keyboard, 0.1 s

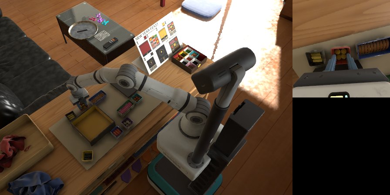R -412 1243 839, 0 100 1, 79 0 62, 34. Base. Camera 1308, 0 81 59, 100 0 0

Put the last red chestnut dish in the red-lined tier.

> d7 r18 w4 z4
